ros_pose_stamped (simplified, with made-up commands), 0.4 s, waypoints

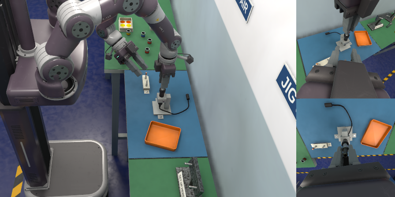R 460 -52 165, 0 0 -100, 10 -99 0, 21. L 374 15 176, 66 -48 -58, -59 -80 0, 39. Base. Camera 216 -978 1077, 14 67 -73, 99 -11 9
right_pose: {position: {x: 0.4599, y: -0.0524, z: 0.1649}, orientation: {x: 0.999, y: 0.053, z: 0.000, w: 0.001}}
right_gripper: {position: 0.0209}
left_pose: {position: {x: 0.3737, y: 0.0153, z: 0.1761}, orientation: {x: 0.844, y: -0.279, z: 0.436, w: 0.143}}
left_gripper: {position: 0.0390}
base: {forward: 0.0000, left: 0.0000, turn_left: 0.000}

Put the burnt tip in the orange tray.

right_pose: {position: {x: 0.4599, y: -0.0524, z: 0.2249}, orientation: {x: 0.999, y: 0.052, z: -0.001, w: 0.002}}
right_gripper: {position: 0.0000}
left_pose: {position: {x: 0.3737, y: 0.0157, z: 0.1759}, orientation: {x: 0.842, y: -0.273, z: 0.441, w: 0.147}}
base: {forward: -0.0001, left: 0.0001, turn_left: 0.000}
